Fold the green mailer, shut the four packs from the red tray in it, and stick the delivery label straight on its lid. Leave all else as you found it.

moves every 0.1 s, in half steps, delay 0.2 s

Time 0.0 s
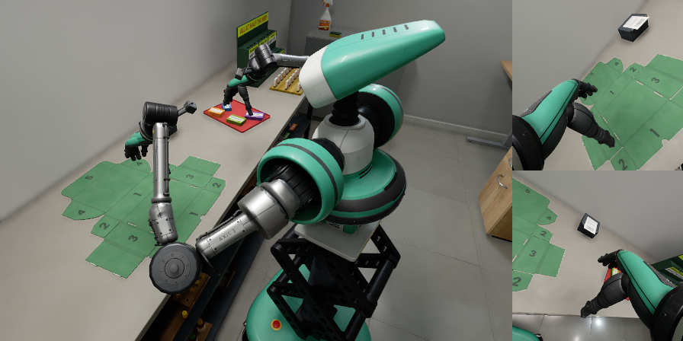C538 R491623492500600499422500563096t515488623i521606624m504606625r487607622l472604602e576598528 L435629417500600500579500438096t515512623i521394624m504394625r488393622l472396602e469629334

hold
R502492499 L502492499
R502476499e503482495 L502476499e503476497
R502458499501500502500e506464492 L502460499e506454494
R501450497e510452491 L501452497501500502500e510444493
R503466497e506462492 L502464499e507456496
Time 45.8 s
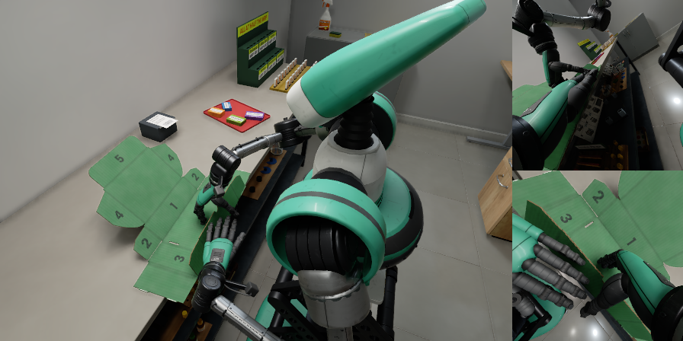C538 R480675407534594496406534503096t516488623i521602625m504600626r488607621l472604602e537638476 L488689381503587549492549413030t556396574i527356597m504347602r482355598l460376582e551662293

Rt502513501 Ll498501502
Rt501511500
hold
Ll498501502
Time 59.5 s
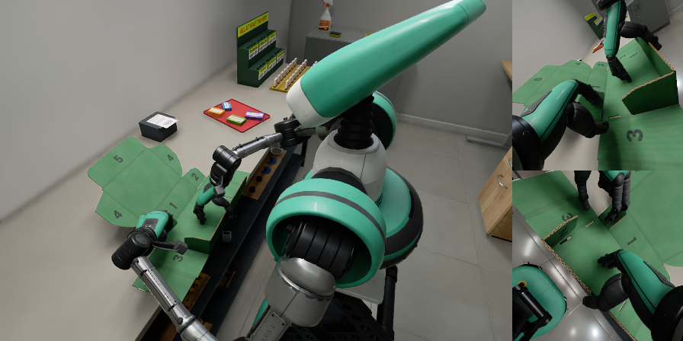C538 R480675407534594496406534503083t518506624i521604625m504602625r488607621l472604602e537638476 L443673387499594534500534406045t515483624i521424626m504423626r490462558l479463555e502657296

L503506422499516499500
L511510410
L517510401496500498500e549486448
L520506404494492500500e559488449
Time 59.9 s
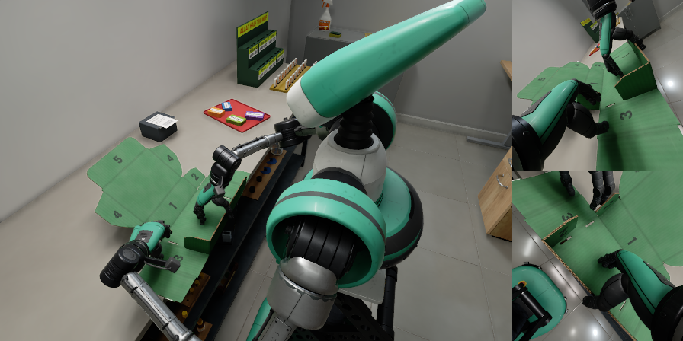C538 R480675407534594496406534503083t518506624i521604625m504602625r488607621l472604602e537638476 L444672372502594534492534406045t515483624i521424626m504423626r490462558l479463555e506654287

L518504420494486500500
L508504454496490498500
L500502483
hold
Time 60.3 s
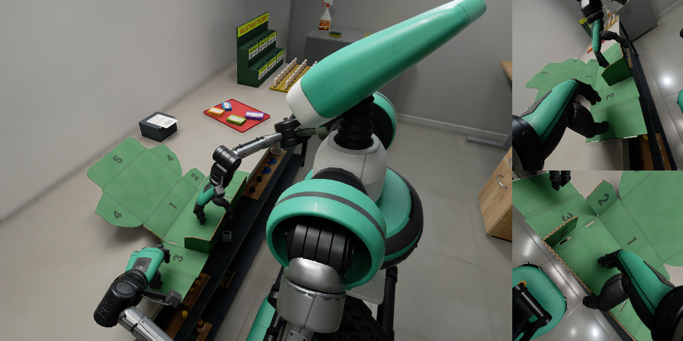C538 R480675407534594496406534503083t518506624i521604625m504602625r488607621l472604602e537639476 L448673354499595531498531405045t515483624i521424626m504423626r490462558l479463555e517652279

L496502501
hold
hold
Le496486487
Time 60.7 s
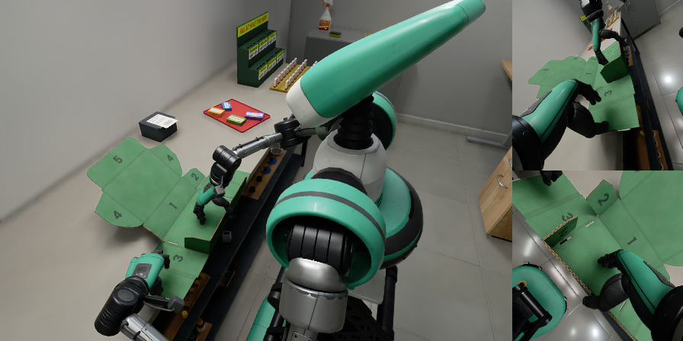C538 R480675407534594496406534503083t518506624i521604625m504603625r488607621l472604602e537639476 L448673353500595531498531405045t515483624i521424626m504423626r490462558l479463555e517652279

Le490460463
Le483440450
L497504500e479430449
Le479428454
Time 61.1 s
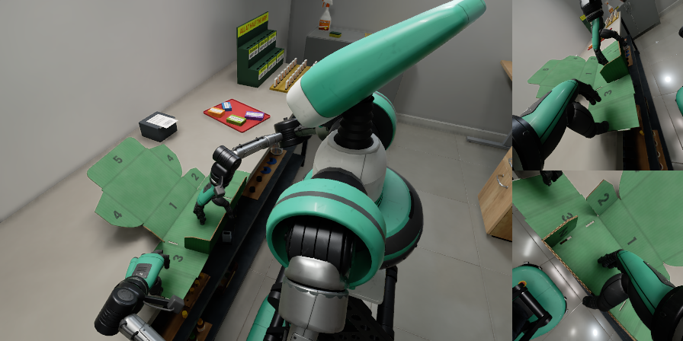C538 R480675407534594496406534503083t518506624i521604625m504603625r488607621l472604602e537638476 L448673353499595531498531405045t515483624i521424626m504423626r490462558l479463555e514645273

Le477426461
L497500500e475424468
Le475424474
Le474428481
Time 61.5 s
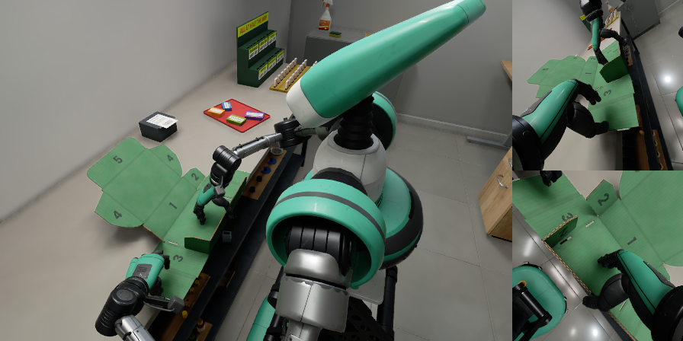C538 R480675407534594496406534503083t518506624i521604625m504603625r488607621l472604602e537638476 L448673353499595531498531405045t515483624i521424626m504423626r490462558l479463555e509629264

L497504500500498497500e473430487
L503504497503496497500r499499535l502501526e490446487
L510502488507492499500r496463563l497478551e526482484
L517502481510488502500r497460556l493461550e557522485
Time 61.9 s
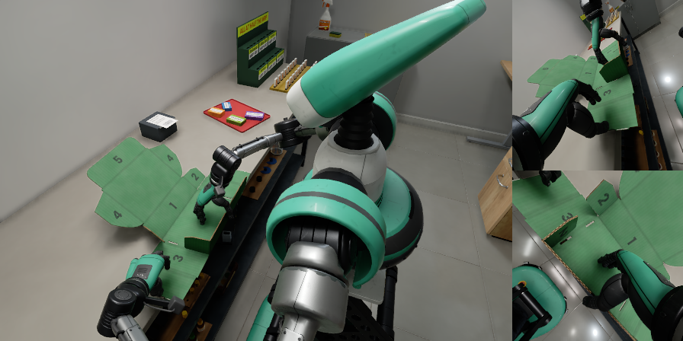C538 R480675407534594496406534503083t518506624i521604625m504602625r488607621l472604602e537639476 L449673353499595531499531405045t515483624i521424626m504423626r490465565l480465559e505615261

L519502474511486503500
L520502475510486502500r500485504l497477506
L519504476510488502500r500495501l499490500
L519504476511486500500l500494500
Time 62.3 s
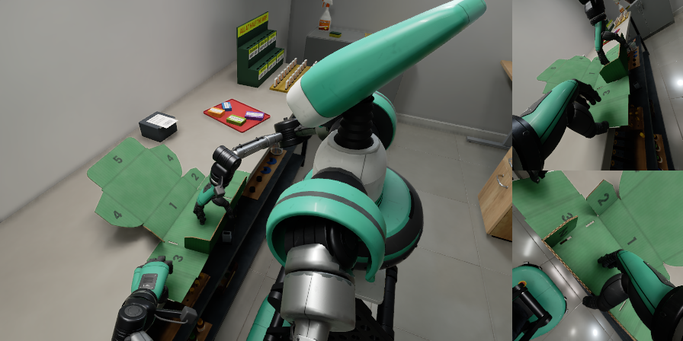C538 R480675407534594496406534503083t518506624i521604625m504603625r488607621l472604602e537638476 L453673348495592538507538408045t515483624i521424626m504423626r487425621l473427609e519622259

L538506461520476503500
L557508444530462505500
L564516445531450509500e701544563
L559524466528444509500
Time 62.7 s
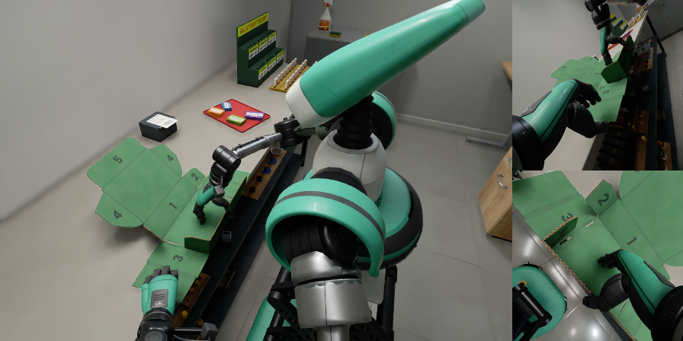C538 R479675407534594496406534503082t518506624i521604625m504602625r488607621l472604602e537638476 L461674340485586549522551417045t515483624i521424626m504423626r487423621l473421609e545632262

L545534493524440511500
L534542509521440513500
L524556519519440515500e613536666
L518572525519442517500e580536678
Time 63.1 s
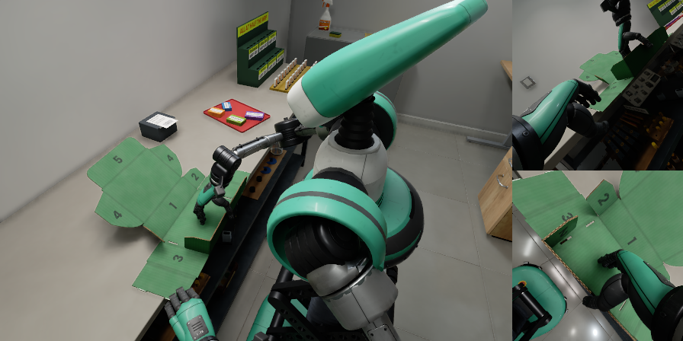C538 R480675407534594496406534503083t518506624i521604625m504603625r488607621l472604602e537638476 L471680336456574551546567442045t515483624i521424626m504423626r487423621l473421609e579638285

L505594528521446522500e537542666
L495588527516458523500e499542627
L492554518508478514500e490526565
hold
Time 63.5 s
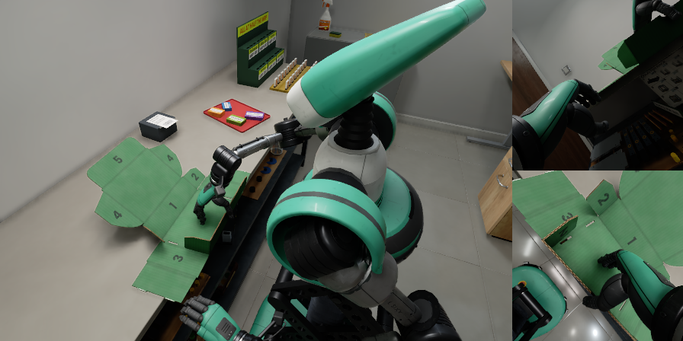C538 R480675407534594496406534503083t519506624i521604625m504603625r488607621l472604602e537639476 L473697341429559539551581471045t515483624i521424626m504423626r487423621l473421609e588647318

L497502500499500499500
hold
hold
L493514501501506501500e488510478
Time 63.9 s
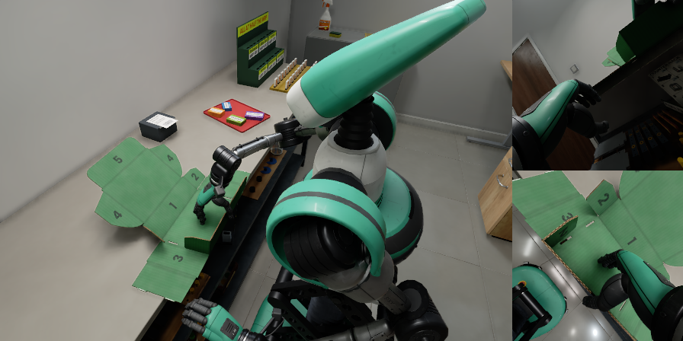C538 R480675407534594496406534503083t518506624i521604625m504603625r488607621l472604602e537639476 L472699341427557537551582473045t515483624i521424626m504423626r487423621l473421609e588648320

L489532503504516504500e467526454
L464532512506516506500e448536439
L433518522503510503500e438540443
L436484525500508500500e453524451
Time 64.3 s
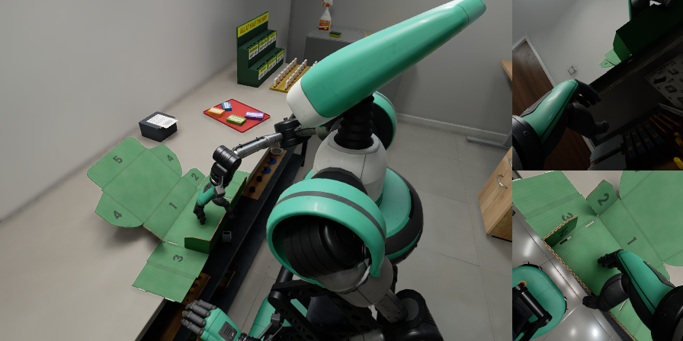C538 R480675407534594496406534503083t519506624i521604625m504603625r488607621l472604602e537639476 L470703342428554544546584472045t515483624i521424626m504423626r487423621l473421609e582652313

L466448519499512499500e482498449
L493422515500518500500e497476439
L501416518500522500500e493470429
L503420530501528499500
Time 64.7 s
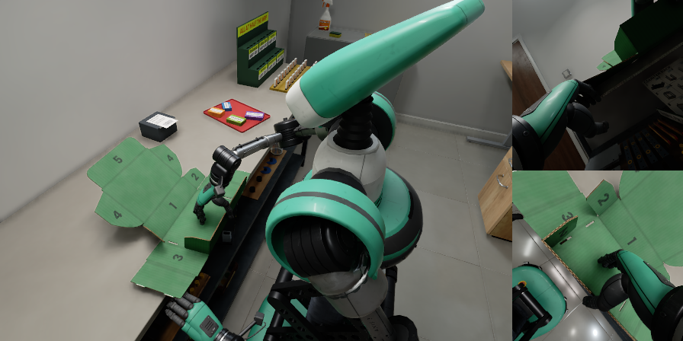C538 R480675407534594496406534503083t519506624i521604625m504603625r488607621l472604602e537639476 L461694347432554550543584468045t515483624i521424626m504423626r487423621l473421609e576653301

L505426543501532499500e475482438
L506430552500536500500e463490449
L506434555497540500500i501499499e448494445
L500438552493546496500
